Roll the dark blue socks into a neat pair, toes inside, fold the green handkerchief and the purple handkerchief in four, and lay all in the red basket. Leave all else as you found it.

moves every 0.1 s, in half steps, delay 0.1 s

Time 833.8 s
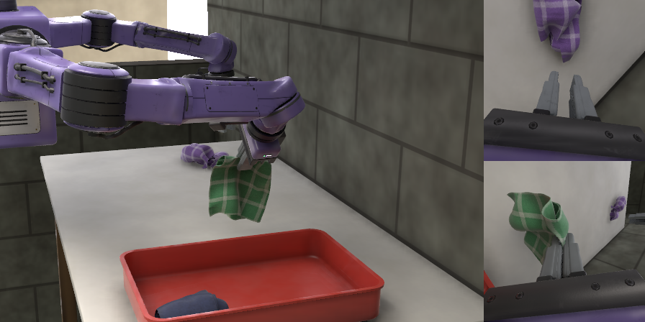C516 R500596581473570567474428565006e448547495 L489611718509599504579490561020e402544730

hold
hold
hold
hold
hold
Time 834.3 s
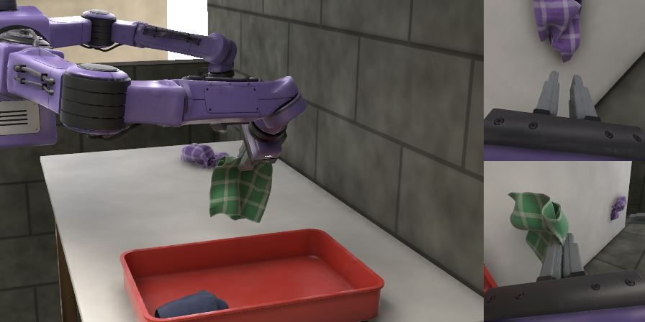C516 R500596581473570566474428565006e448548495 L489611718509600504579490561020e402544730

hold
hold
hold
hold
hold
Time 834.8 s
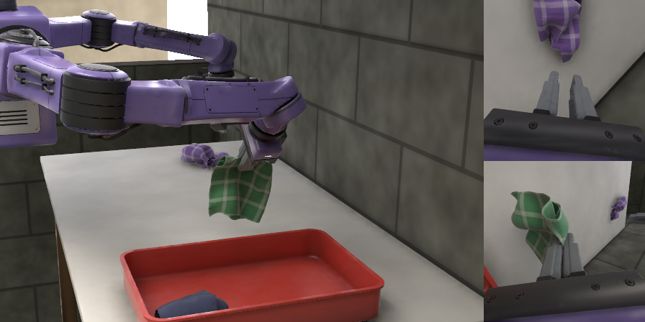C516 R500596581473570566474428565006e448548495 L489611718509600504579490561020e402544730

R500500500
hold
hold
R509510477498500499500
R521522451497502498500
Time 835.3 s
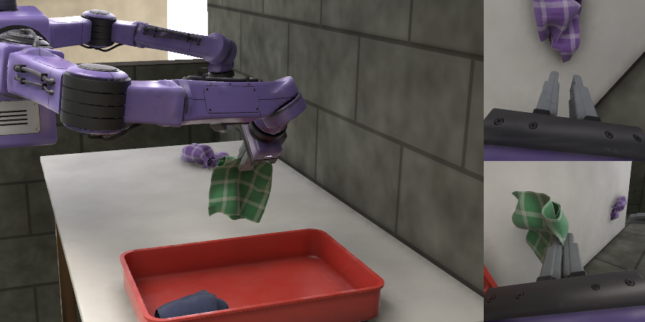C516 R500596581473570567474428565006e448548495 L489611718509600504579490561020e402544730

R533538416492504497500
R543548393491504496500
R546560381486504495500
R545568379486504495500
R542574387485504494500
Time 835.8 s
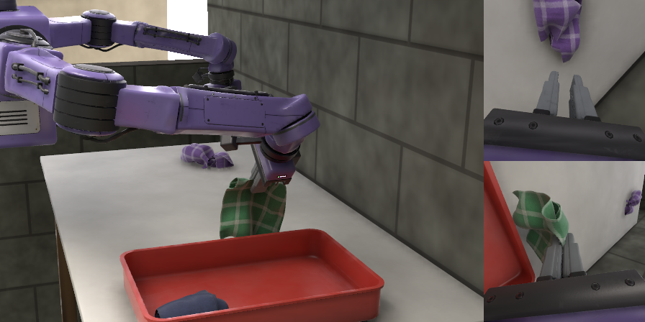C516 R507604564476574563474432569006e446548494 L489611718509599504579490561020e402544730

R537578394482502494500
R536582402480500493500
R532586407480500493500
R531584412480500493500
R529582412480500493500
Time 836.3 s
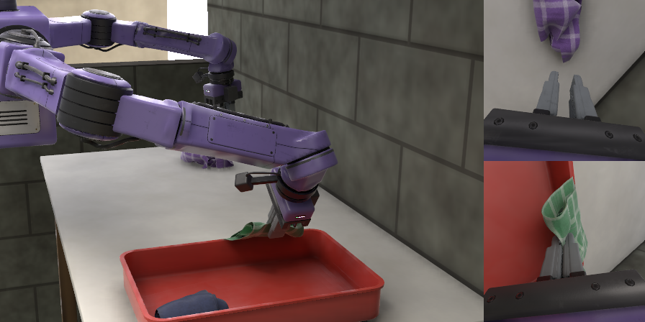C516 R514619545480581555473441576006e447549495 L489611718509599504579490561020e402544730

R528570417483500493500e514522515
R527562421483500493500
R526550430486500495500
R521538439488500496500
R515524459
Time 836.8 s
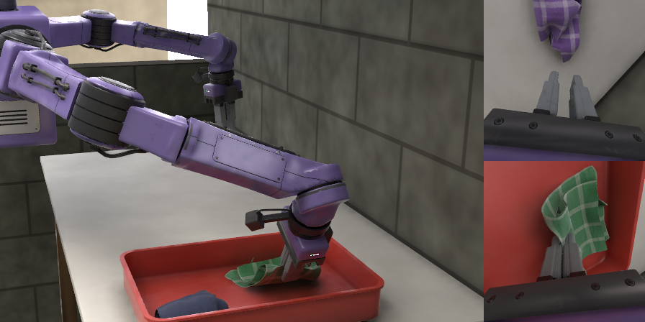C516 R519631530483587547470450582006e451553498 L489611718509599504579490561020e402544730

hold
hold
hold
hold
R500500500498500499518
hold
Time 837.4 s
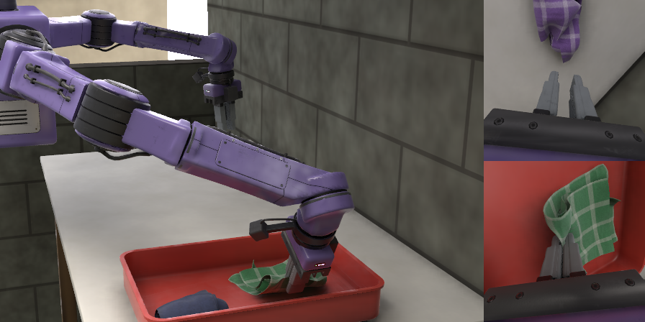C516 R521634525484588544470453583006e452554500 L489611718509599504579490561020e402544730

R498500499
hold
hold
hold
R500496497
R505482486
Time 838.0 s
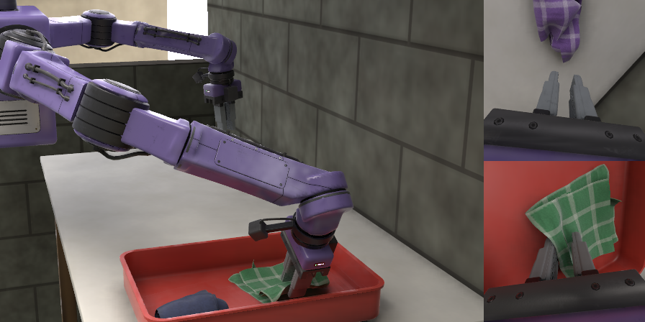C516 R521634525484589543470454583024e452554499 L489611718509600504579490561020e402544730

R510462475497502498500
R510434480485502494500
R502410497471502489500
R493394520459500485500
R486388537451500482500
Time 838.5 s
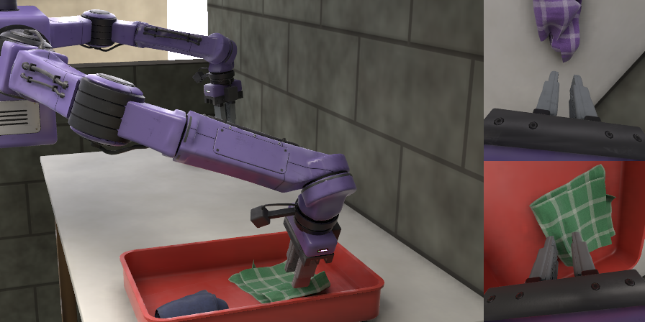C516 R522628522486590540470457585024e450551497 L489611718509600504579490561020e402544730

R483388547450500481500
R483396547451500482500
R486414540459500485500
R491434530468500489500
R494460518
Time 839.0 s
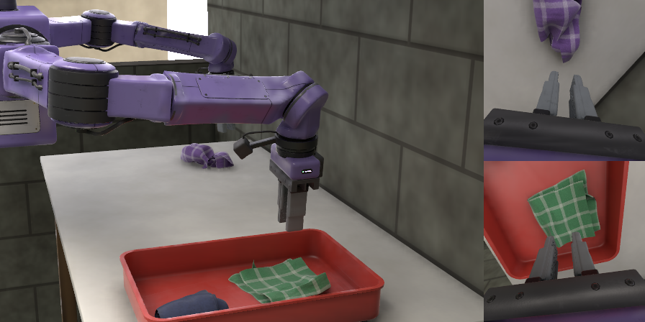C516 R520606530498600508466492594024e444545492 L489611718509600504579490561020e402544730

hold
hold
hold
hold
hold
L504522501498500506520
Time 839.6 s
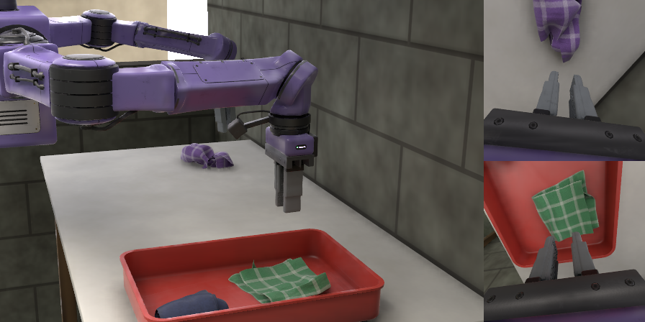C516 R519601532501600500466500594024e444544493 L489611718509600504579490561020e402544730

L507546500496500509500e528526481
Re500506500 L510574500494500515500e539538469
R500500500 L512590501494498515500e546548464
L509596501495498511500e538548468
L507592500e530544472
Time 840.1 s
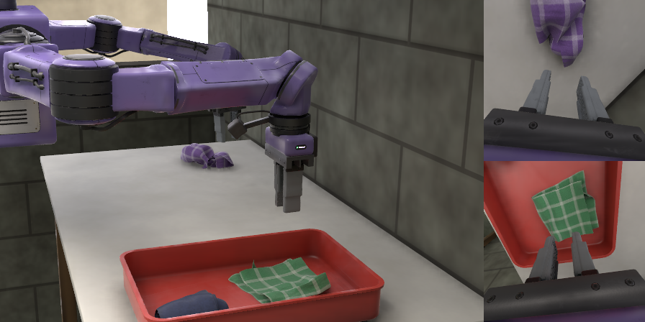C516 R519601532501600500466500594024e444544493 L490620718503600501579497561040e407548727

L503582500499500502500e521540478
L500570500e512534484
L499554502
L500540500
hold
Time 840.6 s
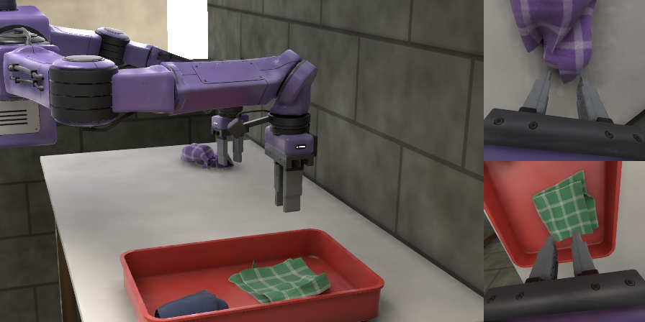C516 R519601532501600500466500594024e444544493 L491635718500600500579500562040e411556722

hold
L498504499
hold
hold
hold
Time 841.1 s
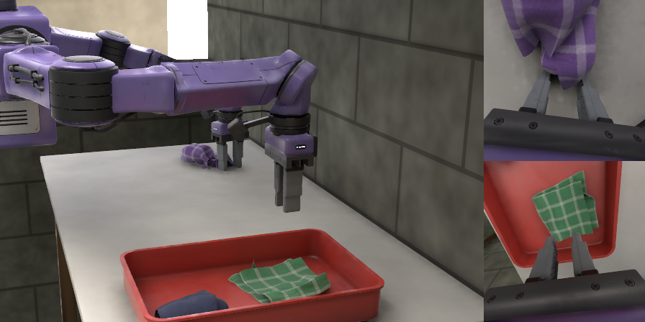C516 R519601532501600500466500594024e444544493 L491638718500600500579500562040e411557722

L500500500500500500493
hold
L500500500500500500493
hold
L500500500500500500493
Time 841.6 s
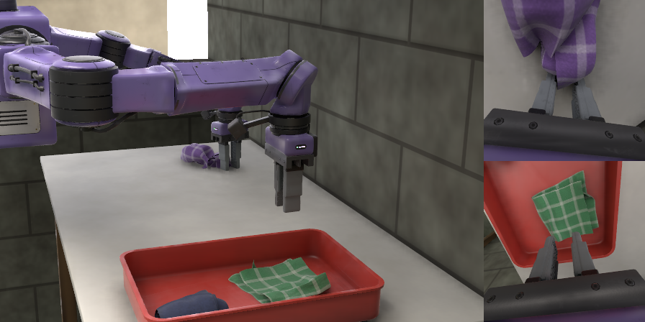C516 R519601532501600500466500594024e444544493 L491638718500600500579500562027e411557722

hold
L500498500500500500493
hold
L500498500500500500495
hold
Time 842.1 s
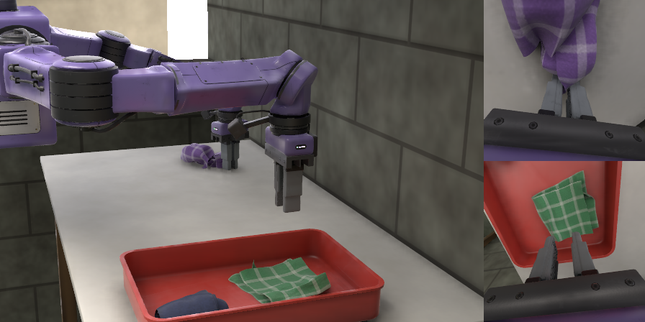C516 R519601532501600500466500594024e444544493 L491638718500600500579500562007e412557722

L500500500500500500497
hold
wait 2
R496500502500498500516 L499498502
R482498512500492500500 L499488502
R463494525500482500500 L499474502
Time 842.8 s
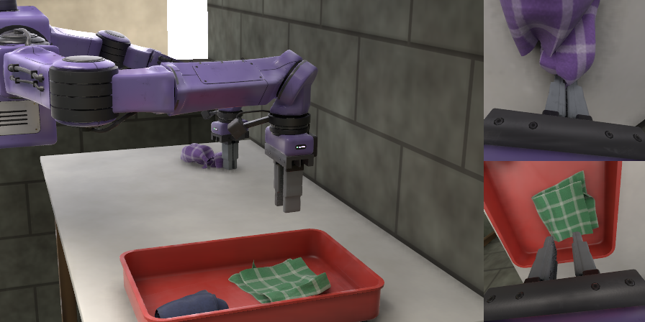C516 R519601532501600500466500594039e444544493 L491638718500600500579500562006e412557722

R436490545500468500500 L500454500
R414486559500458500500 L498440499
R399486568499450502500 L500430500
R393484571499448502500 L498426499e491470513
R392484572499448502500 L500426497e492472511
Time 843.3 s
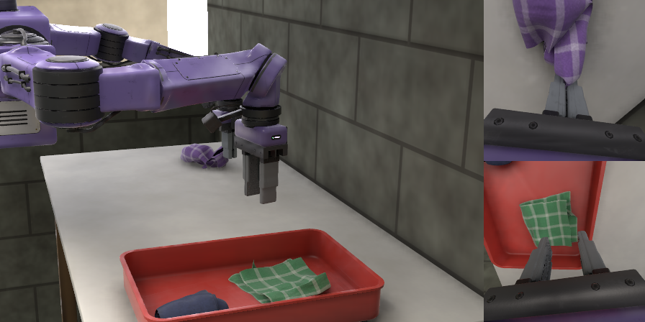C516 R505599541501600500446501584040e440544490 L491629718500600500579500562006e410553723

R392484572499448502500 L500424493
R399486568502452501500 L499420484497502500500
R414488559500458503500 L500412473494502498500
R440492538502470501500 L499400453486504495500
R466496523 L502388432480506493500e485462511
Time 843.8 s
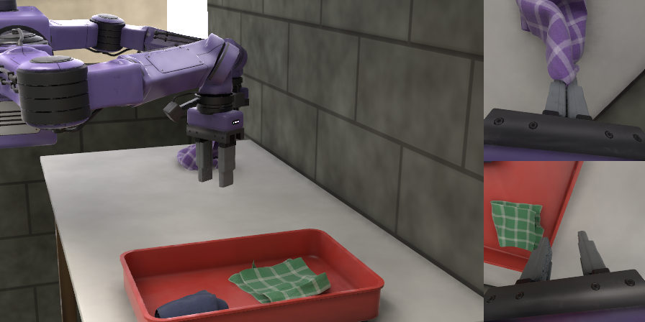C516 R486596554501600499422501563040e435544487 L491614715501600498579500561006e409546726

L502380415475508490500e485466511
L502376405473508490500
L501376402473508490500
L501374400473508490500
L502374398473508490500e499464494
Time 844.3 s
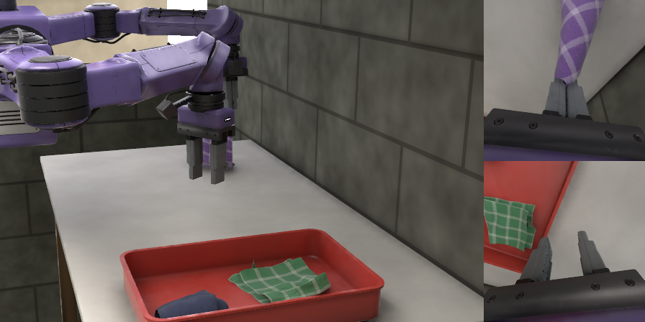C516 R483596556500600500419500559040e435544487 L492591699507598483582504557006e406539727

L500376397473508490500e504466491
L501378395473508490500e509470487
L500380394474508489500e510468485
L501390385477506491500e519466477
L500404377481506492500e527466470
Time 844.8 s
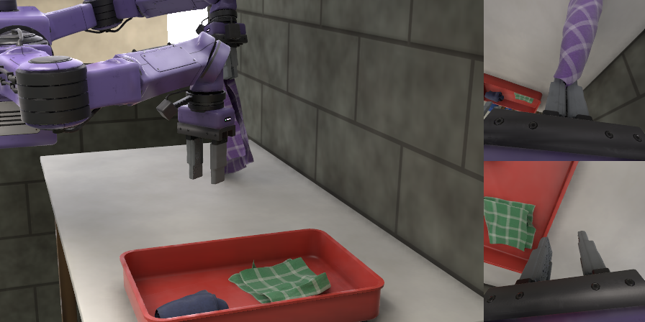C516 R483596556500600500419500559040e435544487 L492567679513593466585507552006e407532726

L501422368488504496500e535464458
L503438359e543464447
L502448354e547462438
L503456352e547464431
L500458355e546464425
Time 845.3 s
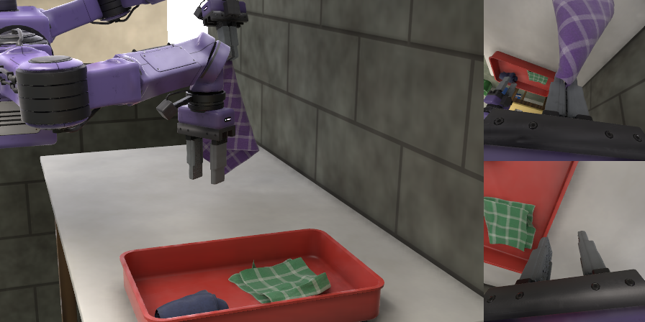C516 R483596556500600500419500559040e435544487 L493553654514590459587509549006e414525718

L500462362e543466423
L501468385e533472433
L500476414e524478446
L500484448e513488468
hold
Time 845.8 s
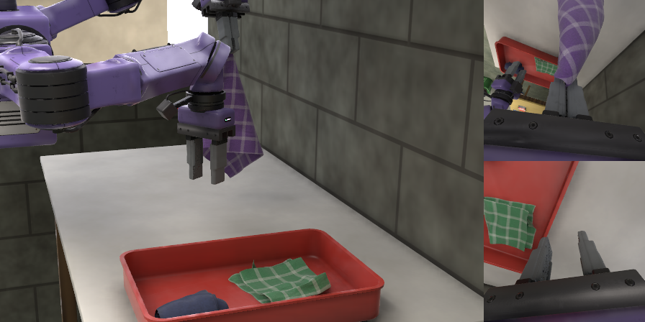C516 R483596556500600500419500559040e435544487 L493547630514590459586509549006e421519704

L500496493
hold
hold
hold
hold
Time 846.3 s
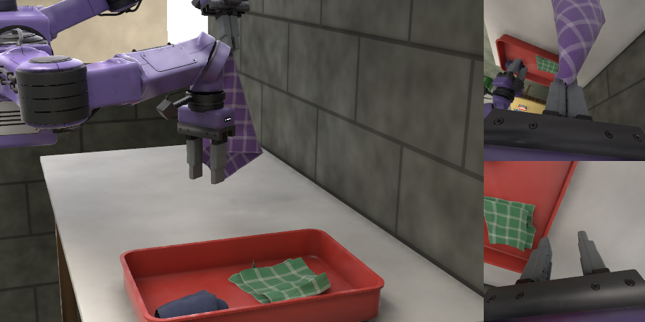C516 R483596556500600500419500559040e435544487 L493546629514590459586509549006e422518702

hold
hold
hold
hold
hold
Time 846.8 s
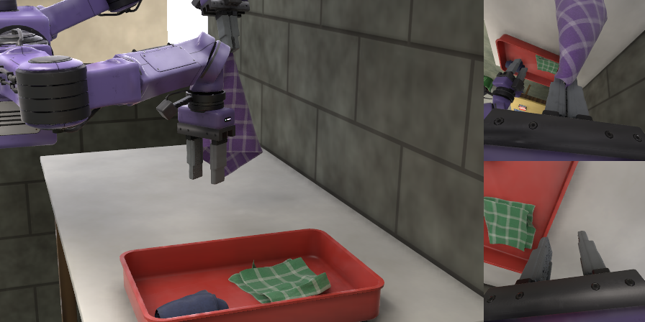C516 R483596556500600500419500559040e435544487 L493546628514590459587509549006e422518702

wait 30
L494522515
L488548533
L479580556
L475602573e466556579
R498500506 L471614585e459566584
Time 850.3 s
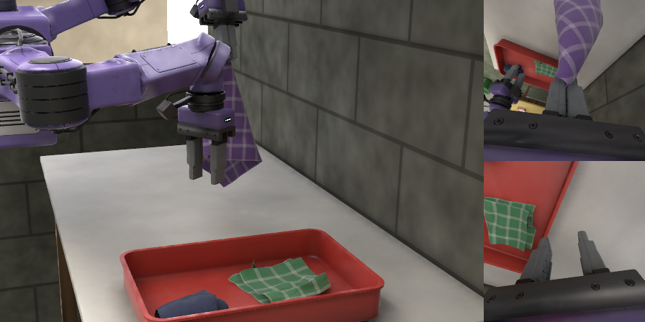C516 R483596556500600500419500559040e435544487 L492553633514590459586509549006e421520706

R496500516 L468620590500498500500e452570584
R491502550499502502500 L465618593e446566579
R484504587499504502500 L464616595e440562573
R478504617499506502500 L465614600500500500500e434558568
R475504635500508500500 L465614603e435560559
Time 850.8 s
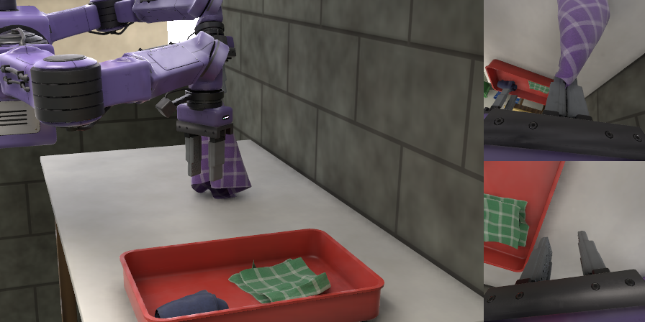C516 R482597563500600500420500560040e439543490 L485576650515590459586508550006e411533722

R473504638500508500500 L464614605e430560556
R473506638500508500500e601500592 L462612601
R473506638500506500500e597502604 L462610601
R473508638500506500500 L462610601
R474506639501506498500 L463610604
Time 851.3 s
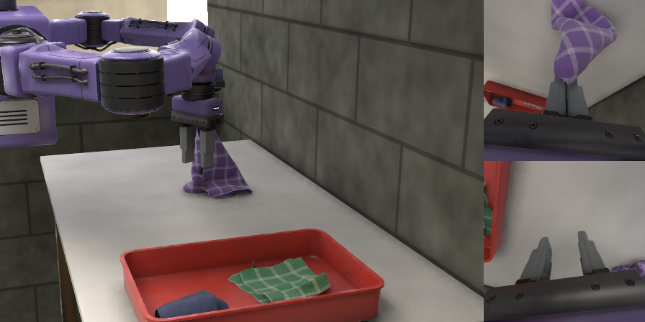C516 R477598590500600499423500564040e459543506 L479597670515590459586509550006e398544733

R473508641503506500500 L463606606
R472508642503506500500e561496635 L463596606
R472512645e551502638 L463584604503500500500
R473514648e541506645 L465568600504500501500
R475516652e529506651 L463558599
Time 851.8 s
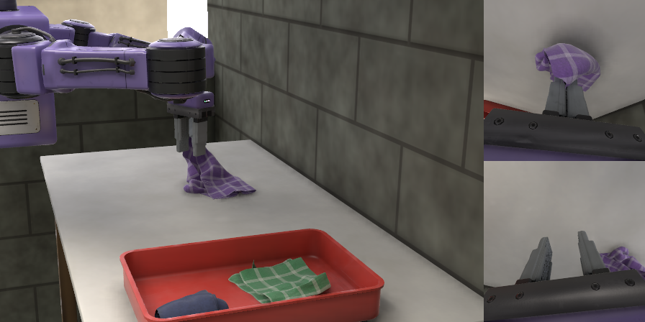C516 R472599617500600499425500566040e473542530 L472616690515590459586508550006e386551738

R475518652e517508655 L466552599503500502500
R475520652e505512651 L463548599503500502500
R474520653e492514652 L465546600504500501500
R475520652e480516651 L463546599504500501500
R477518649e470518645 L466544596504500501500e475508504
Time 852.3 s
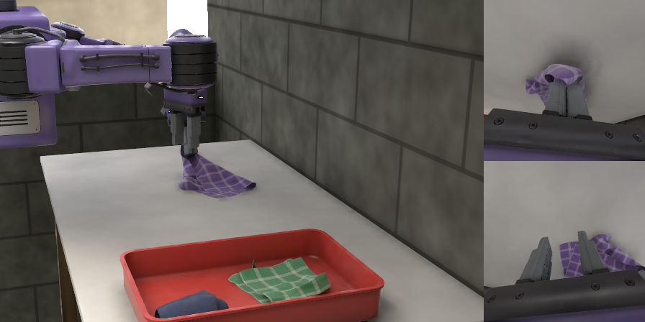C516 R467603646499600499425500567040e476543560 L465626709514591461586508550006e377553740

R479518640e459518636 L468542590e476506503
R483514613e461512610 L474534575503500502500
R487512584e467510577 L480526555
R494506550e478510548 L489514532
Re489506522
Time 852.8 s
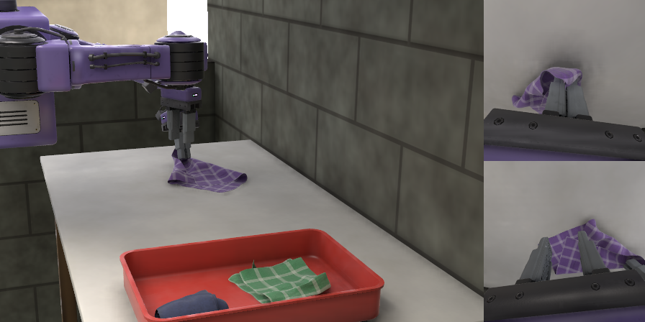C516 R462606669499600499425500566040e469546584 L459633724513592463586508550006e373555740

hold
hold
hold
hold
hold
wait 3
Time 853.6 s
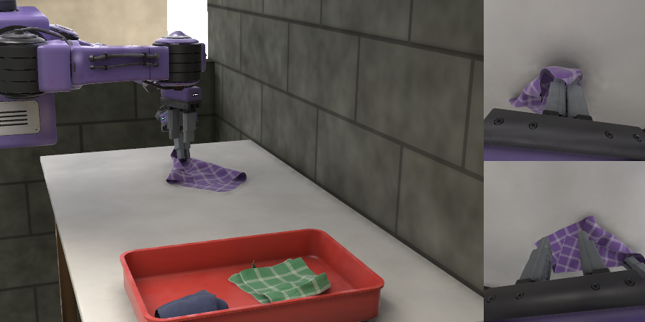C516 R462606671500600500425500566040e468546587 L459634725513592463586508550006e373555740

hold
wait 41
R511516513501492498485
R525532527505484496500
R539558548509472494500
R551574563510464493500e466558540
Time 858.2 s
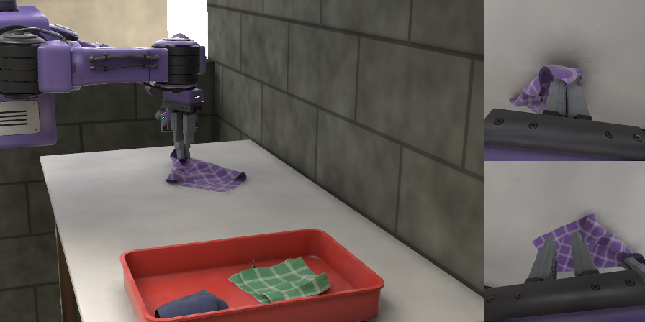C516 R464609673500600501422500563025e467548588 L459634725513592463586508550006e373555740

R554586566511460491500e460564545
R549588562511460491500
R538590547510470493500
R527588531
R516582516
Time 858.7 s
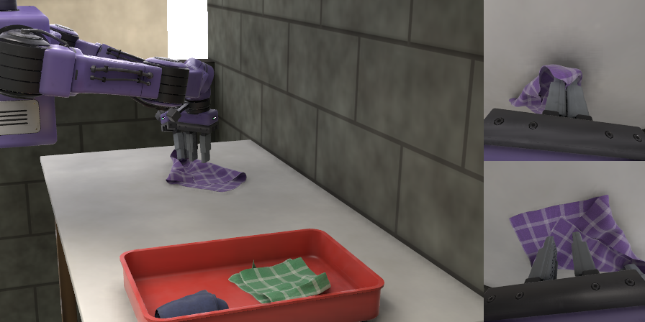C516 R473625684503600508410500543025e460558597 L459634725513592463586508550006e373555740

R507574507
R503558502
R500542500e487524508
R500524500
hold
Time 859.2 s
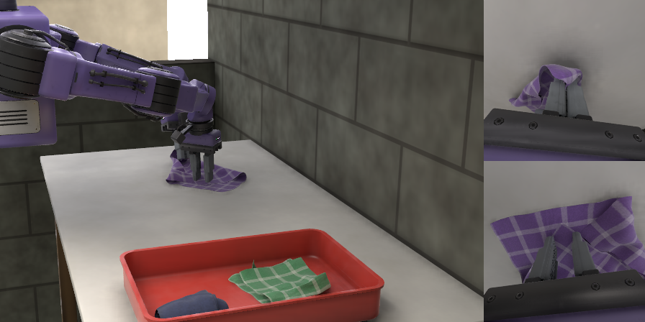C516 R474637685504600509409500542025e456564600 L459634725513592463586508550006e373555740

hold
hold
hold
R500504500
R500506500
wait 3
R500506500500500500493
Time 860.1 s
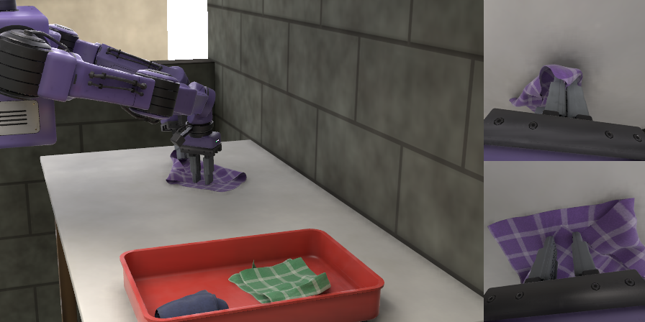C516 R474638685504599509409500542025e455565600 L459634725513592463586508550006e373555740

hold
L500500500
R500506500500500500493
hold
R500506500500500500496
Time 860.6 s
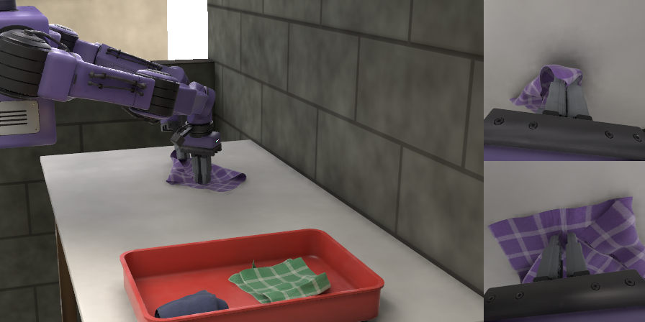C516 R474638686504599509409500541012e455565600 L459634725513592463586508550006e373555740

hold
R500506500500500500497
hold
hold
hold
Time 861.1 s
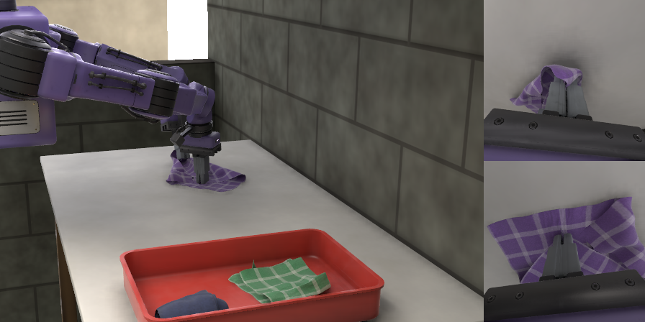C516 R474638686504599509409500541002e455565601 L459634725513592463586508550006e373555740

R501506498500500500497
hold
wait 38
R502490501502488501500 L501486498505516496500
R502470501502472501500 L501470498512532494500
R500442503504454501500 L501448498520556490500
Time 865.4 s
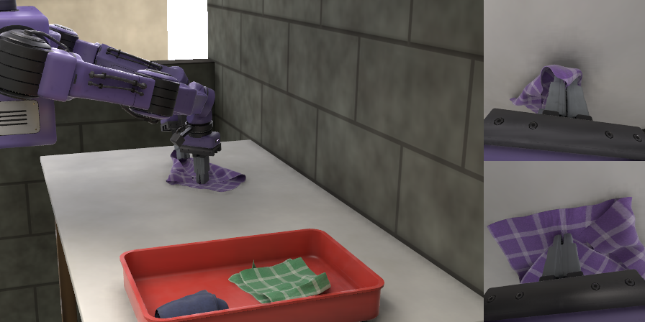C516 R474638686505599509409500541002e455565600 L459634725513592463586508550006e373555740

R499418502504438501500e526474481 L500432497525572486500
R499404502504428501500e524470480 L499422494528584485500
R499400502504424501500e520470485 L502418494529588484500
R502402497504422501500e520468485 L506420492532590483500
R507406490504426501500e521468481 L512420487529590484500
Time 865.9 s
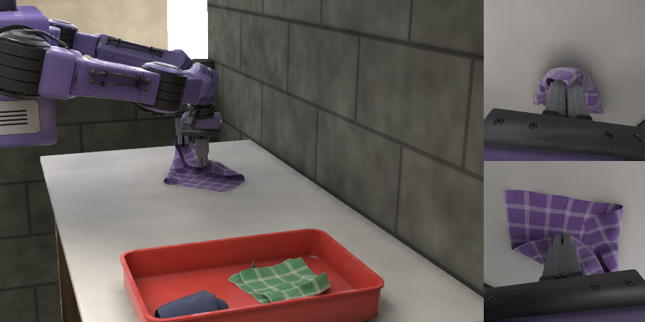C516 R474624686500599513400499504002e459560597 L459621724507596473600495507006e373551741

R517402473503438500500e528468468 L521416474526584484500
R531400453503456500500 L532408459519576487500
R547400431 L546406442513568489500
R561404411e550462420 L556406429506560492500
R568408399e548464409 L563408422503556492500
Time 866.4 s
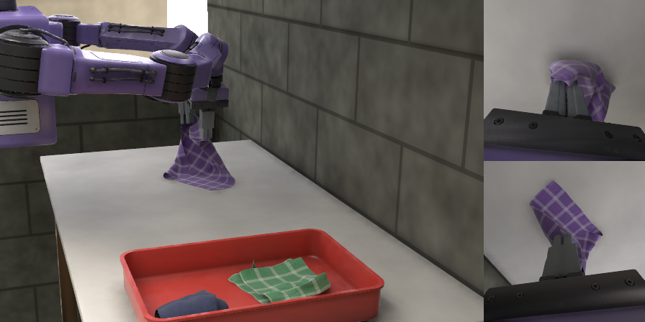C516 R478605681495599514406500466002e465554591 L463605719506599486587488453006e377547740

R572410392e542466407 L565410416503552492500
R572412392499502502500e535460410 L566410415503552492500
R572412392e529458412 L566412415503552492500
R572412392 L566412415502552494500
R572412392499504502500e517460421 L568412416503552492500e586472449
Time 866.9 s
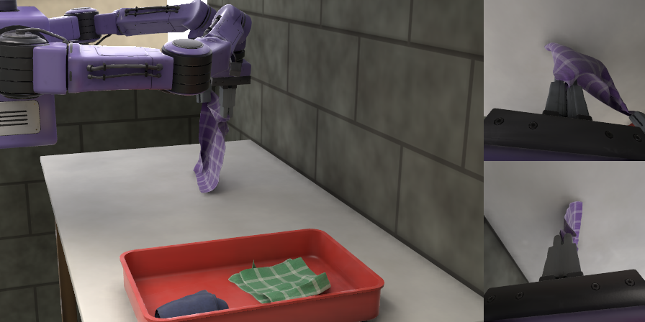C516 R491588661495599514406500465002e474547573 L476588704505599486565486425006e393542735

R570416395e512462432 L564416418503550492500
R566422402e507464439 L559422424503546492500
R552438421e504468454 L546436439502536494500
R538454444e500478466 L533454457501526496500
R522474466 L519474477
